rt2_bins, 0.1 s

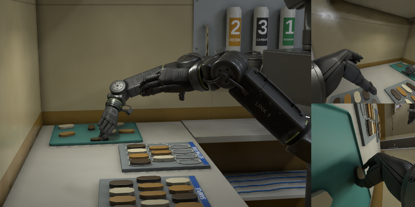R 504 -564 819, 55 -13 -82, 23 97 0, 17, tips 13 18 105, 13 59 106, 6 36 62, -8 34 55, -18 33 50. L 574 9 1078, -9 -78 -62, -87 36 -33, 81, tips 13 10 103, 18 -89 104, 3 -89 105, -11 -90 102, -24 -88 86. Base. Camera 1124 960 1256, -48 -86 -19, -87 49 0

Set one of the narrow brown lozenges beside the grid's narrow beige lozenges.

0 128 128 128 128 128 128 217 128 129 128 128 131 127 128 128 128 128 128 128 128 128 128 128 128 128 128 128 128 0 128 128 128 128 128 128 128 128 128 128 128 128 128 128 128 128 128 128
